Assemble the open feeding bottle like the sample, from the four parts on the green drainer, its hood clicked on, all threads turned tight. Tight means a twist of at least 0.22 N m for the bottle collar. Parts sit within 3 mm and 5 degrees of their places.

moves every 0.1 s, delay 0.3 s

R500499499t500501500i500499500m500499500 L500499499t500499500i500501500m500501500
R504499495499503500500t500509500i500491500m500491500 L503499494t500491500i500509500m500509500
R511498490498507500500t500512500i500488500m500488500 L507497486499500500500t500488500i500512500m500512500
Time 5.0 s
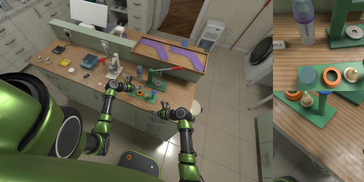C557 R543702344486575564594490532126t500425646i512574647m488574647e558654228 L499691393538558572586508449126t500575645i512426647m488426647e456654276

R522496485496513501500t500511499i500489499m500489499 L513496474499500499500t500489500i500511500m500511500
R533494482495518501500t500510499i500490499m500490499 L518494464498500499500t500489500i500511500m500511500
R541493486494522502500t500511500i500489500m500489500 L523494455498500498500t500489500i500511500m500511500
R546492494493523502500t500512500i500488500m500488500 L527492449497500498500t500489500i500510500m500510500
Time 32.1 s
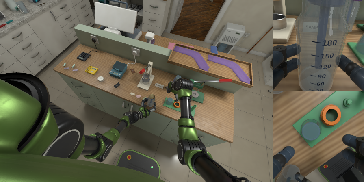C557 R574700366516599499552491415069t500456645i512542646m488542647e564645267 L532723366551519584586500448050t500534644i512467646m488466646e458654272

R518527497498515505500
R511522497499511504500
R505513497
hold
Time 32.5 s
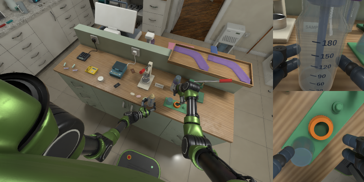C557 R585711366506599491531489406069t500456645i512542646m488542647e568643271 L532723366551519584586500448050t500534644i512467646m488466646e458654272

hold
hold
hold
R500505499500501500500
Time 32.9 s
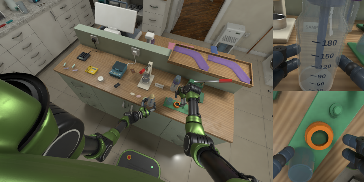C557 R587716365503599490525489404069t500456645i512542646m488542647e569642271 L532723366551519584586500448050t500534644i512467646m488466646e458654272

R500511499
R500517498
R500520497
R500521497
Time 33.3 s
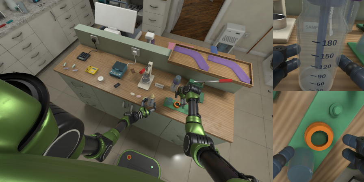C557 R587717365503599490524489403069t500456645i512542646m488542647e569642272 L532723366551519584586500448050t500534644i512467646m488466646e458654272

R500519497
R500515498
R500511498
R500506498
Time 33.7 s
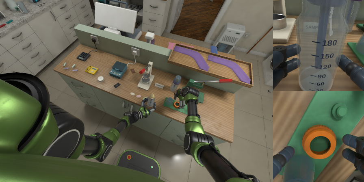C557 R587724364502599489524489403069t500456645i512542646m488542647e570641273 L532723366551519584586500448050t500534644i512467646m488466646e458654272

hold
hold
hold
Rt500506500i500495500m500495500
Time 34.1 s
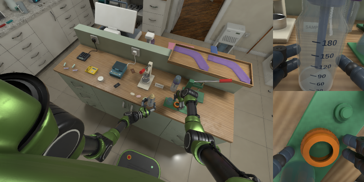C557 R588727364503599490524489403069t500456645i512542646m488542647e570641274 L532723366551519584586500448050t500534644i512467646m488466646e458654272

hold
Ri500495500m500495500
Rt500505500i500495500m500495500
Rt500505500i500495500m500495500
Rt500505500i500495500m500495500
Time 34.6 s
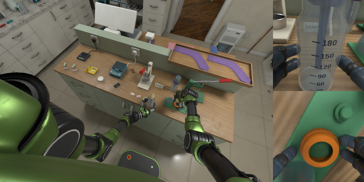C557 R588728364503599490524489403059t500461645i512538646m488538647e570641274 L532723366551519584586500448050t500534644i512467646m488466646e458654272

Rt500505500i500495500m500495500
Rt500499500i500495500m500500499
Rt500504499i500497499m500496499
Rt500510498i500494499m500492499
Rt500516496i500491498m500489498
